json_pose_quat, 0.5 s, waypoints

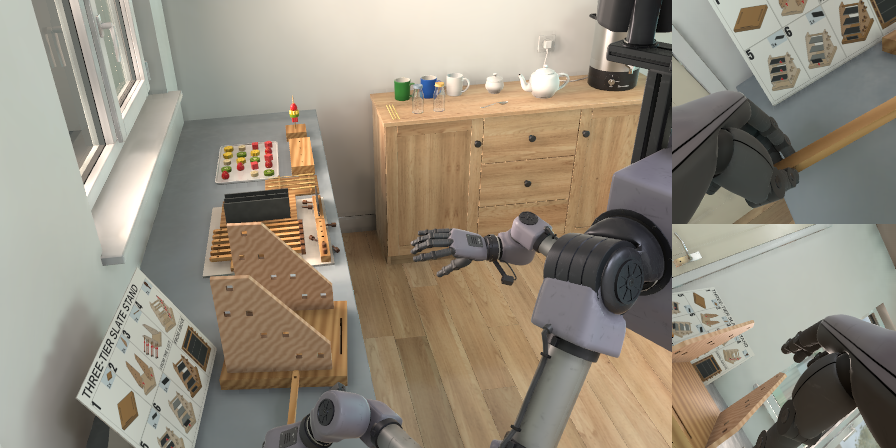R 597 -8 214, 64 57 -51, 2 66 75, 96, tips 15 -12 123, 26 105 124, 5 106 125, -16 106 122, -40 102 103. L 415 524 82, 18 -7 -98, -63 -78 -6, 8, tips 15 -38 123, 22 -61 125, 5 -60 125, -12 -43 56, -28 -40 51. Base. Camera -351 887 1083, 72 -48 -50, -58 -81 -6
{"right": {"position": [0.597, -0.008, 0.214], "rotation": [0.306, 0.148, 0.857, 0.387], "gripper": 0.096, "thumb": [0.015, -0.012, 0.123], "index": [0.026, 0.105, 0.124], "middle": [0.005, 0.106, 0.125], "ring": [-0.016, 0.106, 0.122], "little": [-0.040, 0.102, 0.103]}, "left": {"position": [0.415, 0.524, 0.082], "rotation": [0.005, 0.938, -0.334, 0.097], "gripper": 0.008, "thumb": [0.015, -0.038, 0.123], "index": [0.022, -0.061, 0.125], "middle": [0.005, -0.060, 0.125], "ring": [-0.012, -0.043, 0.056], "little": [-0.028, -0.040, 0.051]}, "base": [0.000, 0.000, 0.000]}

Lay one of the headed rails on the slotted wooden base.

{"right": {"position": [0.597, -0.007, 0.214]}, "left": {"position": [0.559, 0.413, 0.082], "rotation": [0.003, 0.934, -0.337, 0.116], "gripper": 0.000, "thumb": [0.019, -0.068, 0.108], "index": [0.021, -0.044, 0.119], "middle": [0.005, -0.042, 0.115], "little": [-0.028, -0.041, 0.051]}}
